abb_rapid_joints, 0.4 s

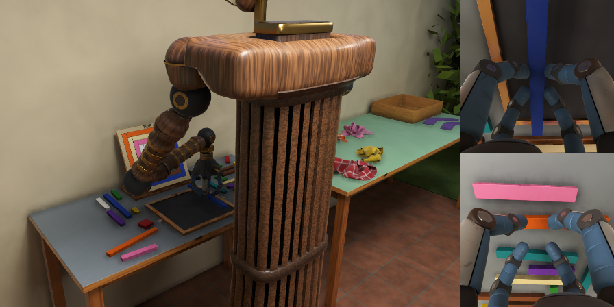R joints 85 83 -137 136 48 -65 18, 339 -372 864, 0 0 -100, 70 71 0, 48, tips 0 -34 179, 34 0 178, 0 34 178, -34 0 178. L joints 24 36 -93 110 37 -104 34, 430 -92 854, 0 1 -100, -69 72 1, 35, tips 0 27 178, 27 -1 178, 1 -27 178, -27 0 178. Torso joints 454. Base. Camera -905 949 1715, 70 -62 -36, -66 -75 1
T_ROB_R: MoveAbsJ [85.1,83.3,-137.1,135.5,48.4,-64.9,17.8], vmax, fine, tool0;
T_ROB_R: g_MoveTo 47.7;
T_ROB_R: Set_thumb [0.0,-33.7,178.8];
T_ROB_R: Set_index [33.6,0.0,178.3];
T_ROB_R: Set_middle [0.0,33.6,178.3];
T_ROB_R: Set_ring [-33.6,0.0,178.3];
T_ROB_L: MoveAbsJ [23.6,36.3,-93.1,109.9,37.5,-104.4,34.5], vmax, fine, tool0;
T_ROB_L: g_MoveTo 34.8;
T_ROB_L: Set_thumb [0.0,27.3,178.3];
T_ROB_L: Set_index [27.1,-0.8,178.0];
T_ROB_L: Set_middle [0.8,-27.1,178.4];
T_ROB_L: Set_ring [-27.2,0.3,178.3];
Set_torso [453.6];
Set_base [0.0,0.0,0.0];

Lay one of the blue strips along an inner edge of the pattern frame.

T_ROB_R: MoveAbsJ [85.0,83.3,-137.1,135.5,48.3,-65.0,17.9], vmax, fine, tool0;
T_ROB_R: g_MoveTo 47.6;
T_ROB_R: Set_index [33.9,0.0,178.5];
T_ROB_R: Set_middle [0.0,33.9,178.5];
T_ROB_R: Set_ring [-33.9,0.0,178.5];
T_ROB_L: MoveAbsJ [19.8,35.7,-91.2,108.8,36.8,-104.0,35.9], vmax, fine, tool0;
T_ROB_L: g_MoveTo 19.9;
T_ROB_L: Set_thumb [0.0,23.6,176.5];
T_ROB_L: Set_index [23.1,3.0,175.9];
T_ROB_L: Set_middle [-3.0,-22.0,176.3];
T_ROB_L: Set_ring [-23.1,-2.7,176.5];
